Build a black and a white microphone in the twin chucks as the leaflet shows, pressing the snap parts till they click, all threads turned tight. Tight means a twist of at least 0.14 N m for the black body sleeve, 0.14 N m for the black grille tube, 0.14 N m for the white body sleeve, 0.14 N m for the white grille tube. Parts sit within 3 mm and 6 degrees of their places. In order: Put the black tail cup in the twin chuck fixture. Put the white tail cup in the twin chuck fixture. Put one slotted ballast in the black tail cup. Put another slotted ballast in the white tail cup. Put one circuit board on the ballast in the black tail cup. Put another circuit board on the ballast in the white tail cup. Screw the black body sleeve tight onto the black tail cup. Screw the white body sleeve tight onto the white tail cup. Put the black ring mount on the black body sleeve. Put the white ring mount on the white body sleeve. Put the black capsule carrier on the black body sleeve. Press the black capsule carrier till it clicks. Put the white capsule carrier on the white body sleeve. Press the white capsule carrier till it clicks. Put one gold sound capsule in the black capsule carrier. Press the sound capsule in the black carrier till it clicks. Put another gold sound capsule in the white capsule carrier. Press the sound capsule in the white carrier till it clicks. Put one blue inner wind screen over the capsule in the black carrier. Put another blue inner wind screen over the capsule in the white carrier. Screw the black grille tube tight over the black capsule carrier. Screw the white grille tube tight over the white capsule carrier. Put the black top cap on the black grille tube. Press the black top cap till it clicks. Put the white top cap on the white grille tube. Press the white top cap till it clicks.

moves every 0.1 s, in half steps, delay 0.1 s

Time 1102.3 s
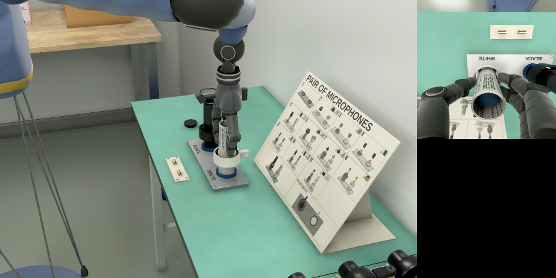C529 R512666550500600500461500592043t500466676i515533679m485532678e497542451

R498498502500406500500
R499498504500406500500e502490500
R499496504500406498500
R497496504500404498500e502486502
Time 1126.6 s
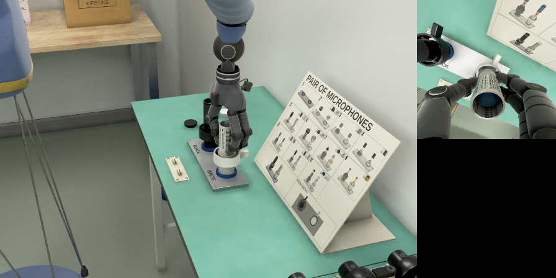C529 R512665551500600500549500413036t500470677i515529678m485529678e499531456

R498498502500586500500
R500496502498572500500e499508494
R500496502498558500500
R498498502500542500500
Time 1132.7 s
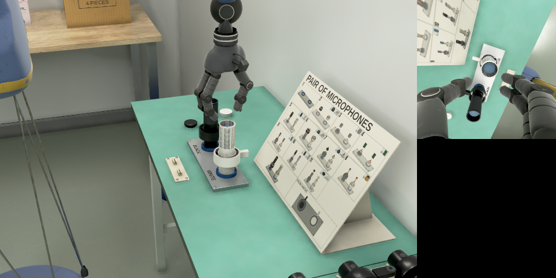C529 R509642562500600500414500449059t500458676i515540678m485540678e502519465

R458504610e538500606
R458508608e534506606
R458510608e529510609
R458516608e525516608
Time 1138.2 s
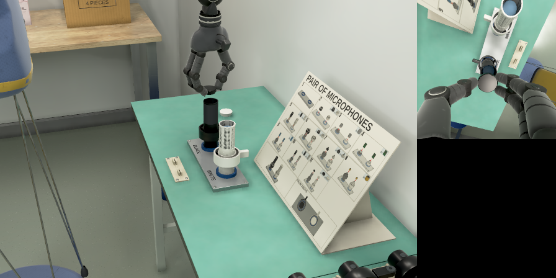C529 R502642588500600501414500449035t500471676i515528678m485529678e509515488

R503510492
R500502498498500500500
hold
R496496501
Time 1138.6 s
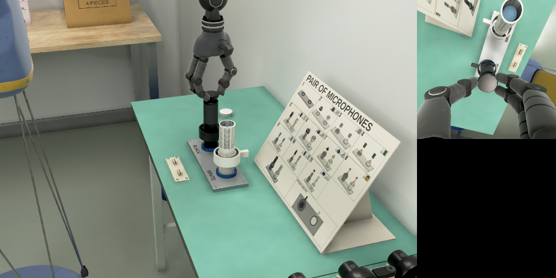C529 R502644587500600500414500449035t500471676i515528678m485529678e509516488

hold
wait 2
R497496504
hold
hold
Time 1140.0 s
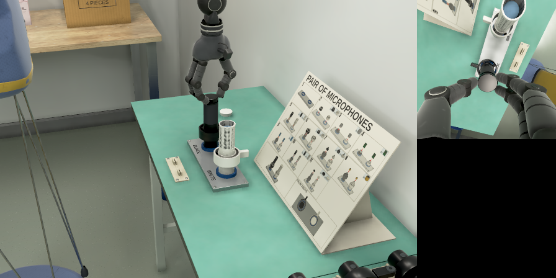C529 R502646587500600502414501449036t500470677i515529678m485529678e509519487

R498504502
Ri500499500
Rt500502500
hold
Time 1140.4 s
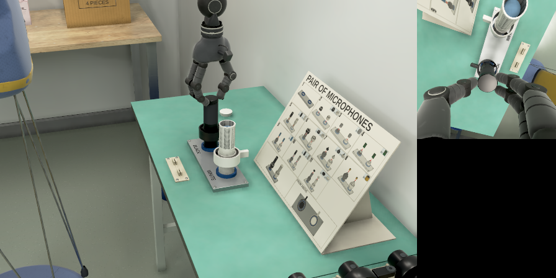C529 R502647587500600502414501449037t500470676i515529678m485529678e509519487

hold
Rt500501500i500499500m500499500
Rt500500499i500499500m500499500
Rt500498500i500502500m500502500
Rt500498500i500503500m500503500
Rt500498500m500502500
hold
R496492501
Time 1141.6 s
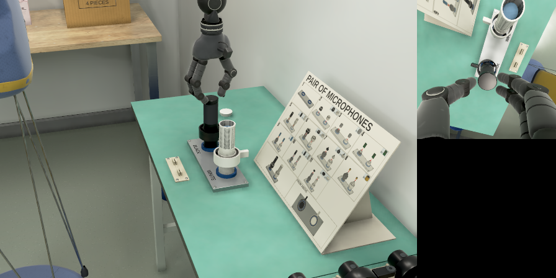C529 R502644587501600500414501449042t500467676i515532678m485532678e509517487

R468490484
R464496483e495496481
R468500486
R479500492
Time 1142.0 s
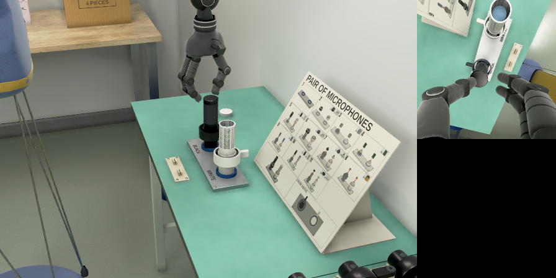C529 R496643584501600500414501449042t500467676i515532678m485532678e508516485

hold
hold
hold
hold
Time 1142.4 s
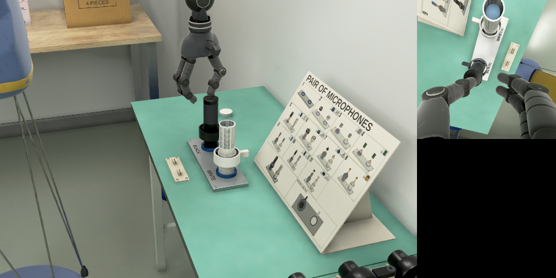C529 R494643583500600500414500449042t500467676i515532678m485532678e508516485

R496502499
R498504498
R498506498
R498508500
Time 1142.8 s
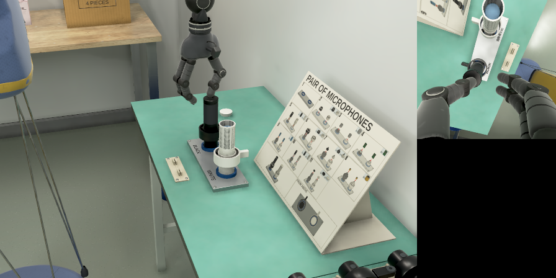C529 R495644582500600500414500449042t500467676i515532678m485532678e508517484

R496510501
R496512499t500499501
R496514499t500498501
R496514497
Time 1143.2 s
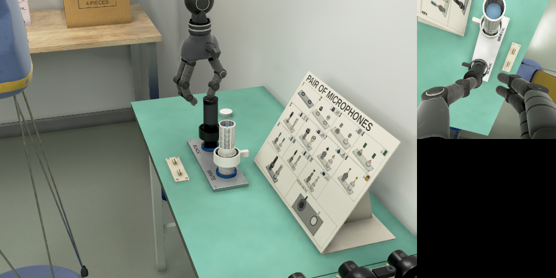C529 R495645583502600501414502449041t500468676i515532678m485532678e508517484

R496514499t500497502
R496512499
R496508499
R496502501t500496502
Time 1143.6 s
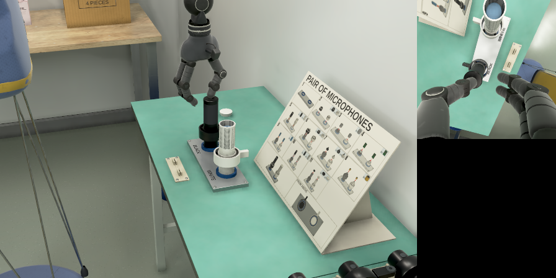C529 R495645583502600501414503449041t500468676i515532678m485532678e508517483

R496496501t500496502
R496490501
R496490501
Rt500500499
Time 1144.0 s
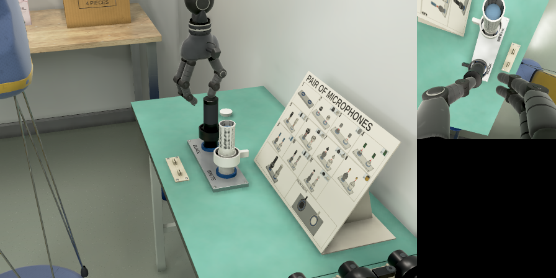C529 R495644582501600500414501449045t500465678i515532678m485532678e508517484

Rt500502499
hold
R499496504t500498500i500504500m500504500
R512494510
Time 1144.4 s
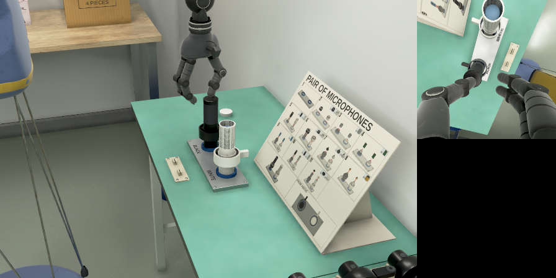C529 R495643583500600500414500449044t500466677i515533678m485532678e508517484

R525492519i500503500
R531492522e503494509
R531492522
R516492513
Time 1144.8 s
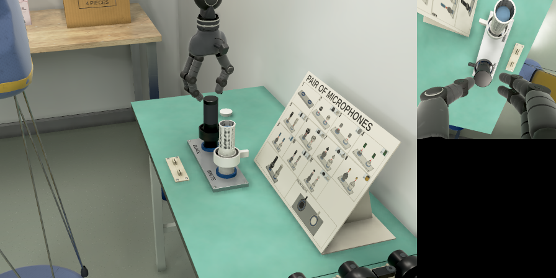C529 R501642587500600500414500449049t500463677i515535678m485535678e509515487

R503496505
hold
hold
R496518501
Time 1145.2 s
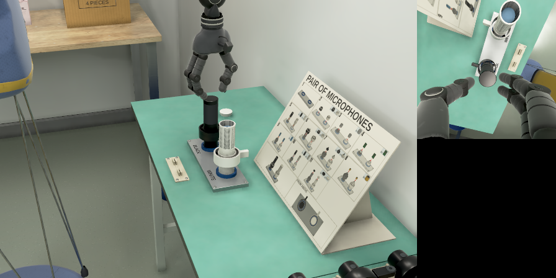C529 R502642587500600500414500449050t500463677i515535678m485536678e509515487

R496538501
R498546502
R498544500
R496544499e506528503
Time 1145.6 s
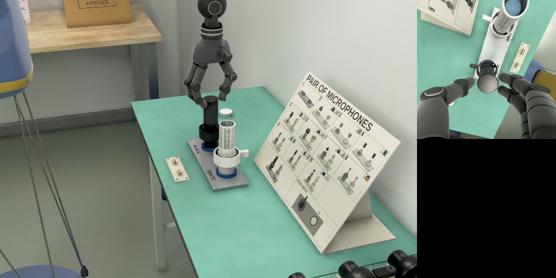C529 R502651587500600500414500449050t500463677i515535678m485536678e510521489

R494544499
R496544501
R498544502
R498544502
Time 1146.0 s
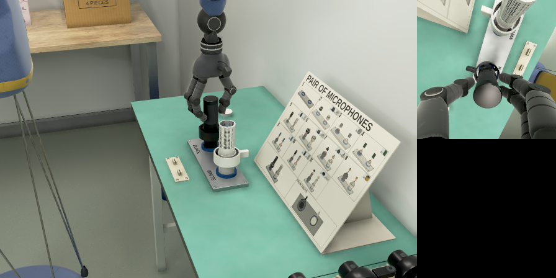C529 R502662587500600500414500449050t500463677i515535678m485536678e512528491

R498540500
R496524499
hold
hold
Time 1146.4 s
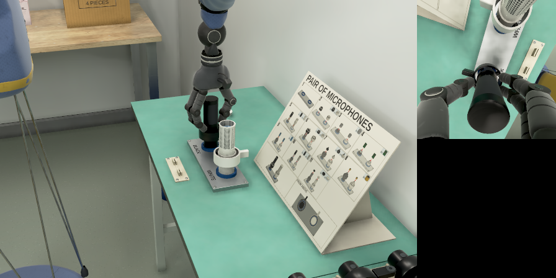C529 R502668587500600500414500449050t500463677i515535678m485536678e512532492

Rt500505500i500496500m500495500
Rt500506500i500495500
R500498502i500495500m500495500
Rt500506500i500495500m500495500
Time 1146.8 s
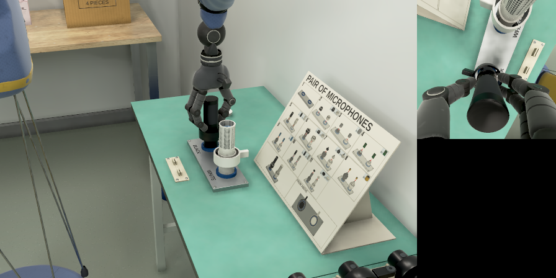C529 R502667587500600500414500449040t500469677i515531678m485531678e512532492

Rt500506500i500495500m500495500
Rt500506500i500495500m500495500
Rt500502499i500499499m500498499
Rt500505498i500497499m500496499
Rt500508497i500495498m500495498
hold
Ri500494499m500494499
Rm500494499
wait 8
R498494502
R498492502
R496490501
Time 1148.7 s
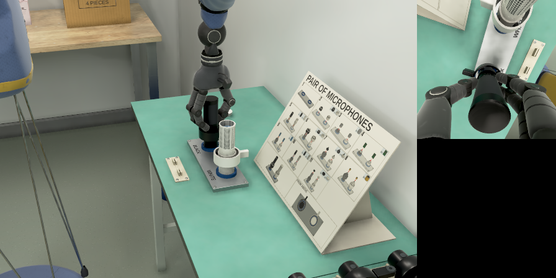C529 R502667587500600500414500449034t500472677i515528678m485529678e512532492

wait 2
R498492500
hold
Rt500506499i500496499m500496499
R498494502t500502500i500499500m500499500e500494502
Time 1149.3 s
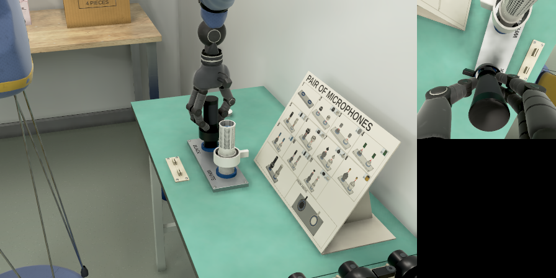C529 R502667587500600500414500449034t500472677i515528678m485528679e512532492

R498496502t500499500i500501500m500501500
Rt500498500i500502500m500502500
Rt500497500i500504500m500503500
Rt500496500i500505500m500504500
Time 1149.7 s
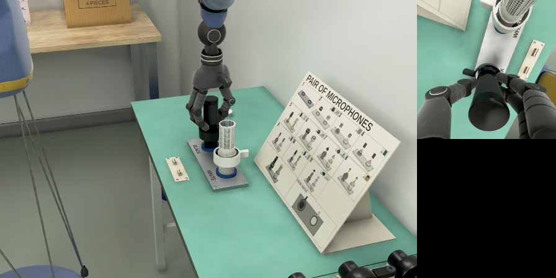C529 R502667587500600500414500449038t500469677i515530679m485530679e512530492

Rt500496499
Ri500502499m500502499
hold
R496494501t500497500i500502500m500503500
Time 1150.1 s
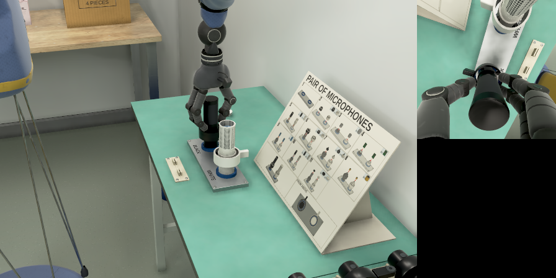C529 R502667587500600500414500449046t500465677i515534678m485533678e512531492

R496478501t500493500i500506500m500507500
R498458502
R498436500
R496420501
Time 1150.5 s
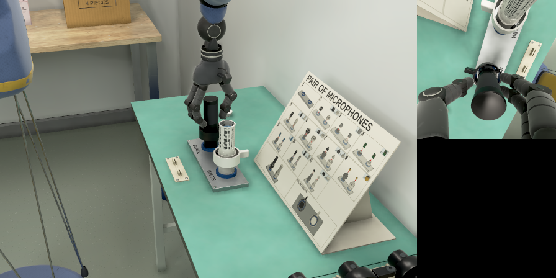C529 R502661587501600500414501449057t500459676i515539678m485539678e511526490

R498402510e489444492
R502398525e491438506
R511436565e503462551
R520482603e515494598
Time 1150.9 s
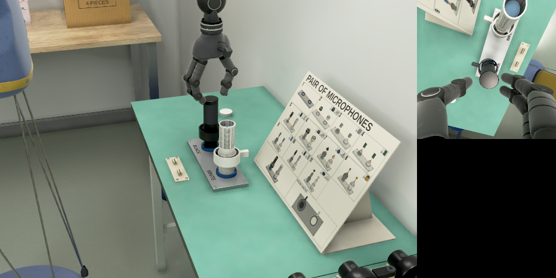C529 R503641591501600501414501449059t500459676i515540678m485540678e510514494

R523520620e518516615
R521538618e514530612
R517552607e512542606
R518562603e508552603
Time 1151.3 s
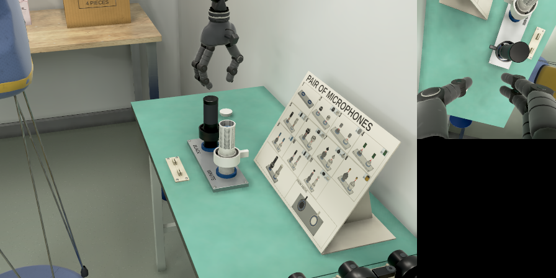C529 R508646616500600499414499449059t500459676i515540678m485540678e513519519

R517572599e502556600
R516578592
R513582584
R512580571502502498500
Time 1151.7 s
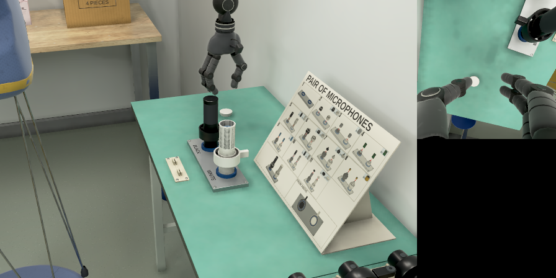C529 R513662636499600499414499449059t500458676i515540678m485540678e513532541

R509572554
R507560542
R503544527
R499532514
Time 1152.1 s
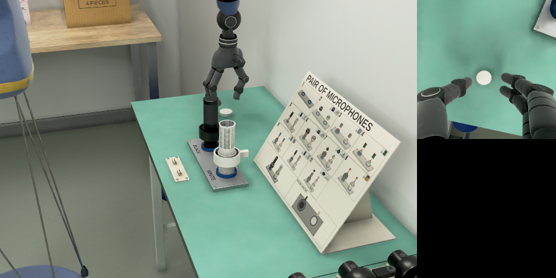C529 R515677648499600499414499449059t500458676i515540678m485540678e512542552

R499516506
hold
hold
hold
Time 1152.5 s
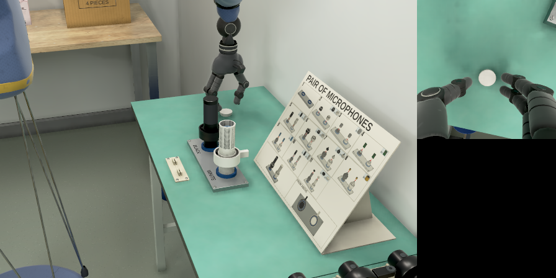C529 R515681649500600500414500449059t500458676i515540678m485540678e512544553

hold
R498510500t500504500i500496500m500496500e500506510
R496520499t500505500i500495500m500495500
R496524501i500495500m500495500
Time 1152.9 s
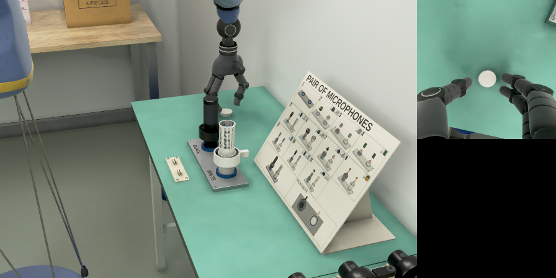C529 R515683649500600500414500449054t500461677i515537678m485538678e511544554

R498522502t500505500i500495500m500495500
R498514502t500505500i500495500m500495500
R496508501t500505500i500495500m500495500
Rt500505500i500495500m500495500
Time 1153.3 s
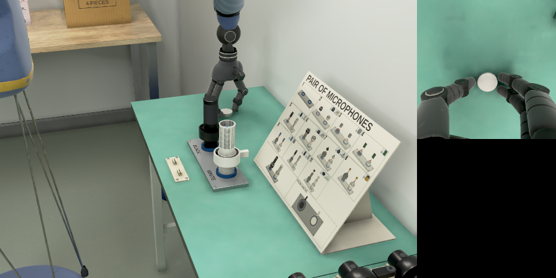C529 R515687649500600500414500449042t500467676i515532678m485532678e511547554

Rt500505500i500495500m500495500
Rt500505500i500495500m500495500
Rt500499500i500499500m500495500
Rt500503499i500498499m500498499
Rt500506498i500496498m500496498
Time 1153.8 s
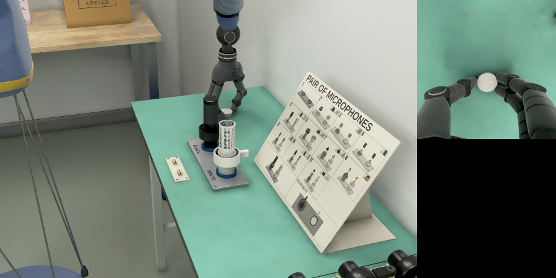C529 R515687649500600500414500449037t500468677i515529678m485528679e511547554

R498496500i500496499m500497499
R498486500m500497499
R498470498
R497452491m500496499
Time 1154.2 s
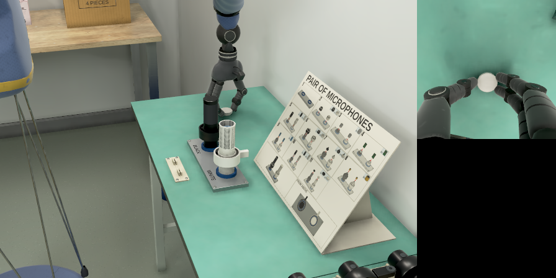C529 R515684649500600500414500449036t500470676i515528678m485528678e511546553

R498438479i500496499
R495424460
R494418442t500507498i500495499m500495499e509444441
R495414426e510440423
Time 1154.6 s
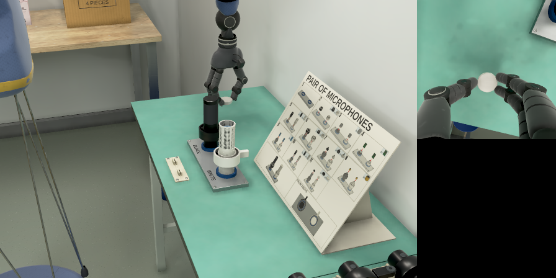C529 R515669641501600501414501449036t500470676i515528678m485528678e513535542

R495416416t500508498i500494499m500494499e508446412
R496418410e503444405
R493432403
R496432400i500494498m500494498
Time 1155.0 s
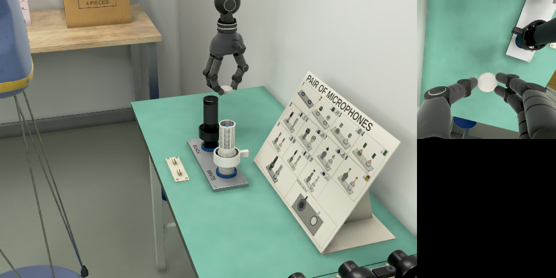C529 R514652621501600501414501449035t500470676i515528678m485528678e514522521

R496436396
R497444392e487466394
R497452390e481468391
R495458389498498502500e476474386
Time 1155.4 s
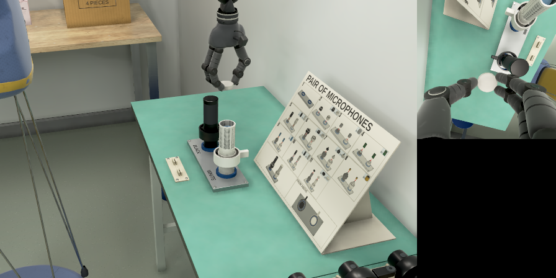C529 R513641600501600501414501449035t500470676i515528678m485528678e512516502

R496464386e471484381
R499472384e466492382
R499484382e463502388
R498496388e462514394
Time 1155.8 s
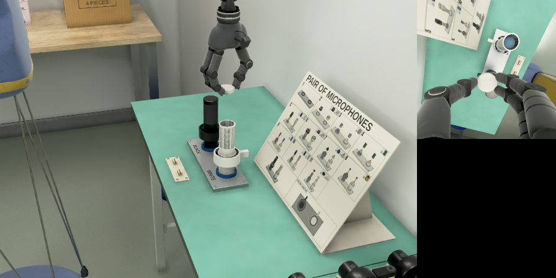C529 R513635571500600501414501449035t500470676i515528678m485528678e502511470

R496508398e463520402
R494524418e469522423
R496532442
R497532469
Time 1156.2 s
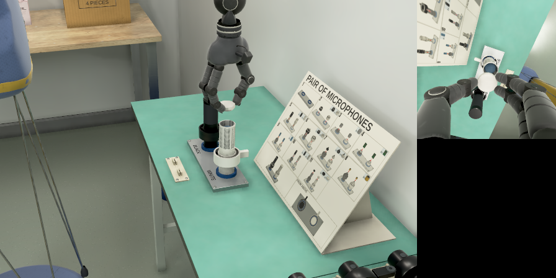C529 R512639553500600501414500449035t500470676i515528678m485528678e496516453

R498526487
R499514496
hold
hold
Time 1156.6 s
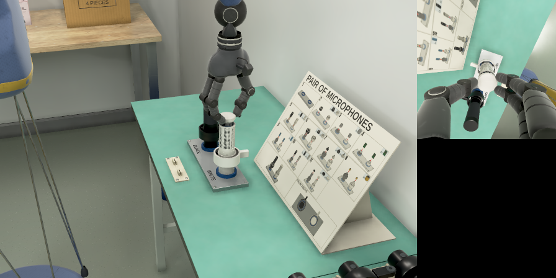C529 R512643551500600500414500449035t500470676i515528678m485528678e495518452

hold
R497502504
R497508504498500498500t500505498i500497499m500497499
R497510504t500504499
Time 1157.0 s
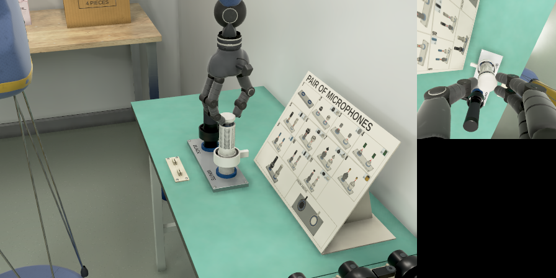C529 R512644551500600499414500449035t500470676i515528678m485528678e496519453

R495506503i500498500m500498500
R496504501t500503500
R498504500i500498500m500498500
R498504502t500502499
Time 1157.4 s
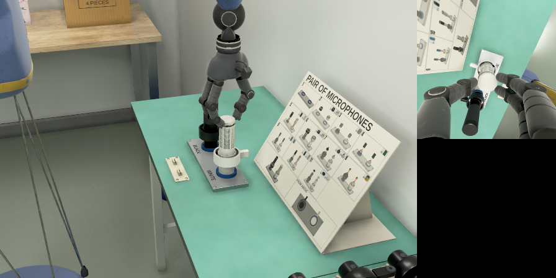C529 R512646551501600499414500449036t500470677i515529678m485528678e496519453

R498504502t500502499
Ri500498499m500499499
R496498501
Ri500499500m500499500
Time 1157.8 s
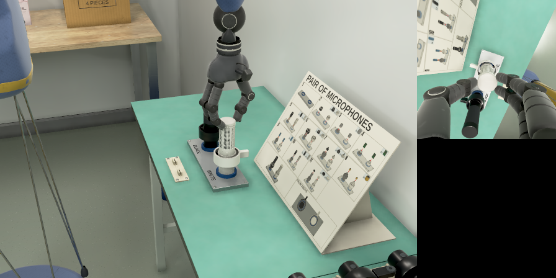C529 R512647551501600499414500449037t500469676i515528678m485529678e497520453

hold
R498498502t500502500m500499500
Rt500501500i500499500
Rt500499500i500501500m500501500
Rt500498500i500502500m500502500
Rt500498500m500502500
hold
R498496502i500501500
R498488502m500501500
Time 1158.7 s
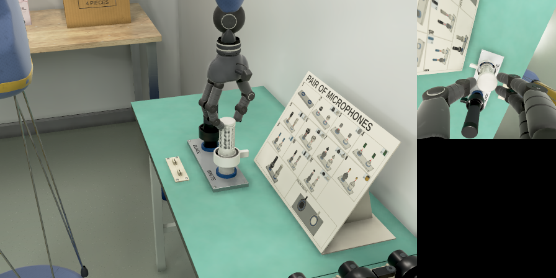C529 R512647551501600499414500449041t500467677i515531678m485531678e497520453

R496480501502500500500i500501500
R492476499m500501500
R489478496
R475486489
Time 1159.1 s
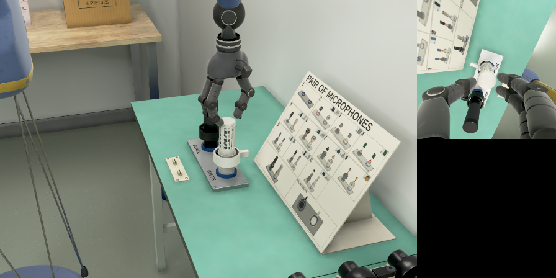C529 R512644551501600500414501449042t500467677i515531678m485531678e495519451

R464494483e487500479
R467500482e487502479
R474502487
R485502495
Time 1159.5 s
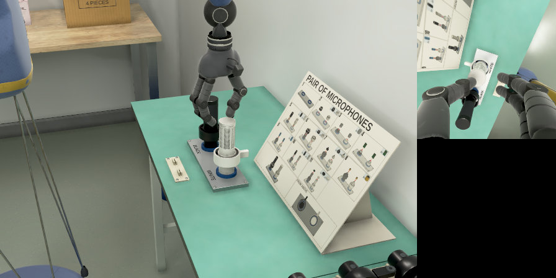C529 R506643547501600500414501449042t500467677i515532678m485532678e493519447

hold
hold
hold
R498498500
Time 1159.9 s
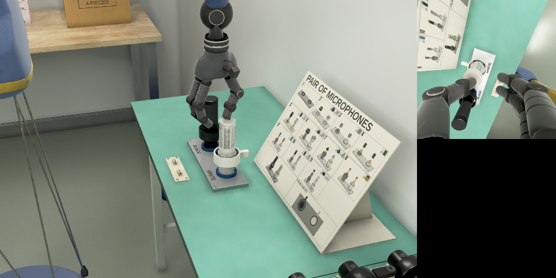C529 R505644547500600500414500449042t500467677i515532678m485532678e493519447

R498500498
R498502498
R498506500t500499500
R498510500
